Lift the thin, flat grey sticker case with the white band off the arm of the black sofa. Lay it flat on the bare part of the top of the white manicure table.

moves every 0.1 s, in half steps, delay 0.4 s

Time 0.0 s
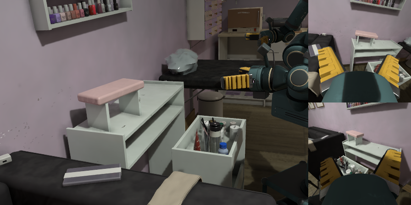C520 R619566645403507477476487596087e700494619 L554567470420507559559500581088e641494449

hold
L488504496499498497500
L471512491499494493500
L443524484496488487500
L418534475494484481500
L402538471493480478500
L397540469494478477500
L395542468492476476500
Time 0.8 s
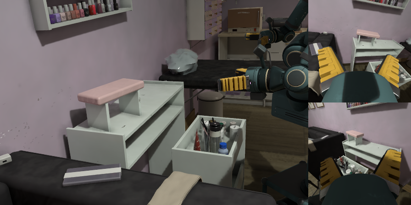C520 R619566645403507477476487596087e700494619 L550568469418510557557499582087e639495448

L392544469491476475500
L394542469491478475500e416516497
L393542467493476474500e412518499
L393542467493476474500
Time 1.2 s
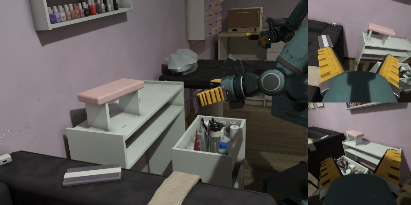C520 R619566645403507477476487596087e700494619 L530576463414525545545494589087e627498443

L395542468493476474500
L395542468491476475500
L395540468491476475500
L393540467491478475500
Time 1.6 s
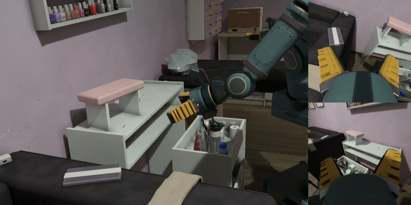C520 R619566645403507477476487596087e700494619 L509585456414542530529492595087e610502441

L391542466493476474500
L396542466492476476500
L395540468492478476500
L400550470493480478500
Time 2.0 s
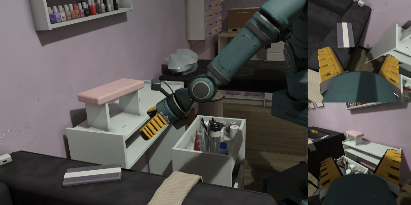C520 R619566645403507477476487596087e700494619 L487594450420558514513494599087e592509442

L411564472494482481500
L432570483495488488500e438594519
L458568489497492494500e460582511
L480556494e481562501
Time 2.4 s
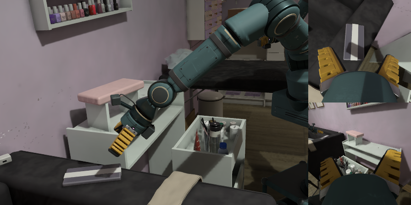C520 R619566645403507477476487596087e700494619 L465603443430571501498497600087e573521446

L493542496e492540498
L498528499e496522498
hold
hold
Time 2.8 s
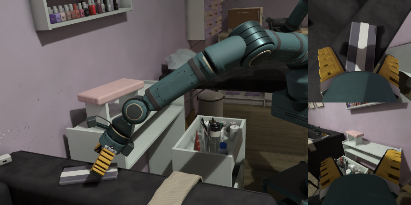C520 R619566645403507477476487596087e700494619 L453617440436577494490499599087e561540449

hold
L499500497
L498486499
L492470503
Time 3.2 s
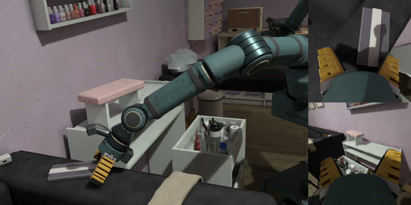C520 R619566645403507477476487596087e700494619 L453621440436576494490499599088e560546448

L467470519
L446486535
L438508540
L448518531
L471524516
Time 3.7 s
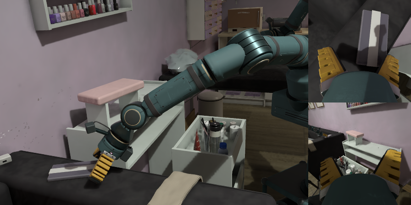C520 R619566645403507477476487596087e700494619 L452618440436576494490500599087e560544448

L489524508499498502500
L497518501
L500508500
hold
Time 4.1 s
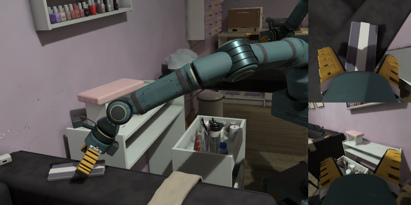C520 R619566645403507477476487596087e700494619 L441618446436577494490500599087e552553456

hold
L500500500500500500475
hold
hold
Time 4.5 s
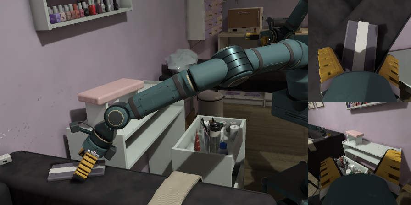C520 R619566645403507477476487596087e700494619 L440622447435576493489500599087e551556457

hold
hold
hold
L500498500
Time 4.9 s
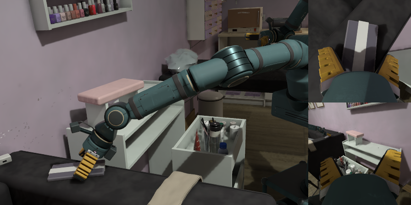C520 R619566645403507477476487596087e700494619 L440622447435576493489500599081e551556457

L500490500
L500480500
L500462500500500500490
L500452500e504464500
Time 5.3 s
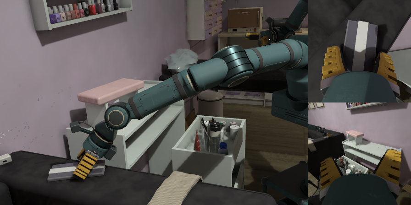C520 R619566645403507477476487596087e700494619 L440621447435576493489500599072e551556457

L500454500
L500464500
L501480498
hold
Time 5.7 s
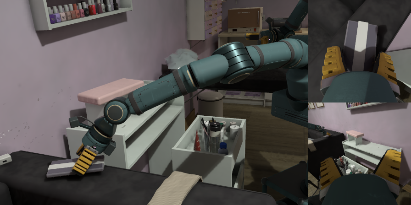C520 R619566645403507477476487596087e700494619 L440616447435576493489500599072e551553457

hold
L499500502
hold
hold
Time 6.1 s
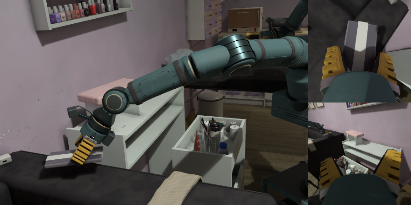C520 R619566645403507477476487596087e700494619 L440610447436576493489500599072e552548457

hold
L509486514500502500500
L519468528500504500500
L531448548500508500500
L543436561500510500500
L551432572500510500500e533398506
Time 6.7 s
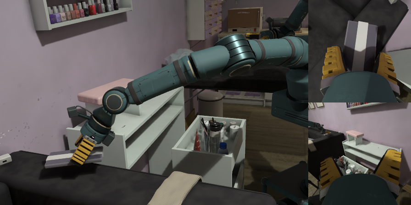C520 R619566645403507477476487596087e700494619 L440610447436576493489500599072e552548457

L554432573501512498500e536398514
L559432578501512498500e538404518
L560436579501514498500e543410520
L565440579500514500500e543416525
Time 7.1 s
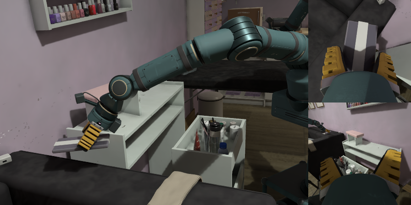C520 R619566645403507477476487596087e700494619 L446601456435576496494500600072e557535455

L567442580500514500500e545418530
L570446582500514500500e548422534
L571452580501516498500e549428537
L573456581501516498500
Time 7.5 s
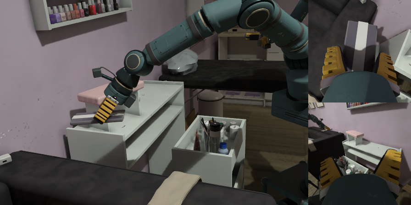C520 R619566645403507477476487596087e700494619 L457588472435576501502500600072e564514459

L575456582500516500500
L575462585500516500500
L573468590500518500500
L565476595501518498500
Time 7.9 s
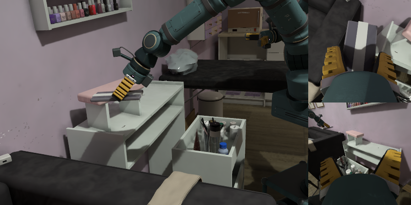C520 R619566645403507477476487596087e700494619 L471577488435576507512500599072e574498467

L560482601503516499500
L551488606502516501500
L545494609500516500500
L537498610500516500500e509478582
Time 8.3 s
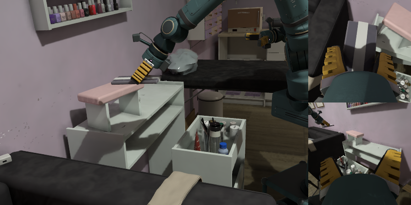C520 R619566645403507477476487596087e700494619 L486569505437576514523501597072e584485477

L530502606500514500500e507482590
L526508606500512500500e500490586
L522510613500514500500e495498579
L518514613500514500500
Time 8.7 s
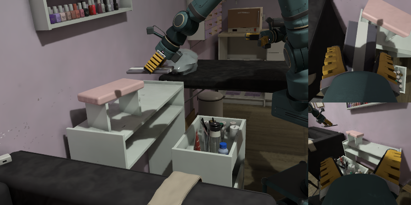C520 R619566645403507477476487596087e700494619 L497567526439576521533500594072e589478490

L514516616502514501500
L512518615502512501500
L509520613500512500500
L508522615500512500500
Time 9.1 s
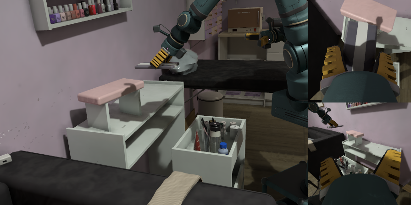C520 R619566645403507477476487596087e700494619 L502568549441576527542501591072e589476509

L504524613500512500500
L502524612502512501500
L498526612500510500500
L496528611500510500500
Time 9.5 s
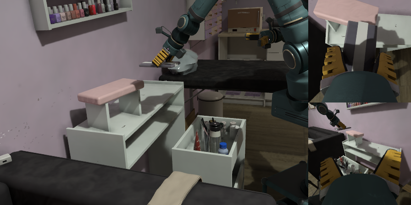C520 R619566645403507477476487596087e700494619 L504572573444576532550501586072e586478525

L494530610500510500500
L489536607502510501500
L484544604502510501500
L477554596502510501500
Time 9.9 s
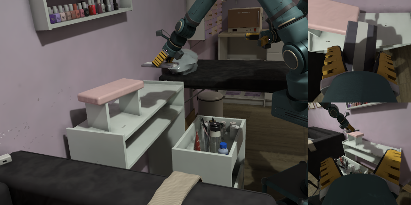C520 R619566645403507477476487596087e700494619 L504577596447576537557500582072e581485540

L471564591500508500500
L462572577502506501500
L457578570502504501500
L451584555501504503500
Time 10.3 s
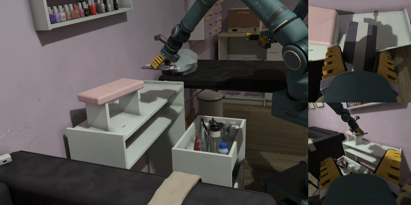C520 R619566645403507477476487596087e700494619 L502585619450576540563500578072e575496553

L446590546
L443596536e447630511
L442594528e451640504
L448586518e471630503
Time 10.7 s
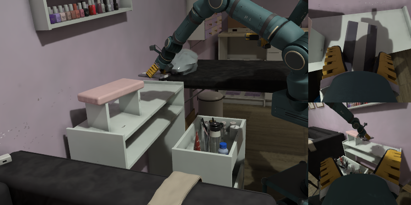C520 R619566645403507477476487596087e700494619 L495600636452577543566499575072e565515563

L464574513e486614509
L480554508e496580507
L487538502e501556507
L495526502
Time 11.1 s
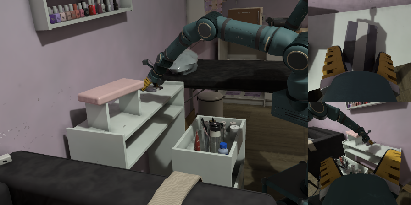C520 R619566645403507477476487596087e700494619 L484620644452577543567500574072e554541566

L498524499
L498514499
hold
L500504500
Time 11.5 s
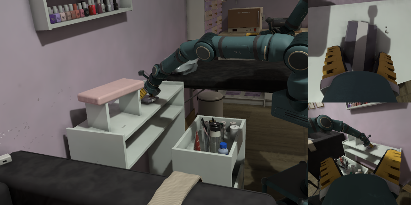C520 R619566645403507477476487596087e700494619 L479632646452576543567500574072e553560567

hold
hold
L500504500498500499517
hold
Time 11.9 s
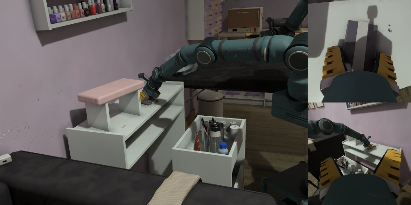C520 R619566645403507477476487596087e700494619 L478635646451576544567500574072e553563567

hold
hold
hold
L502498501
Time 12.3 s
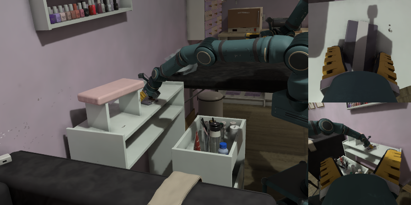C520 R619566645403507477476487596087e700494619 L478635646452576543567500574072e553564567

hold
L500488500
L500472500
L505448498
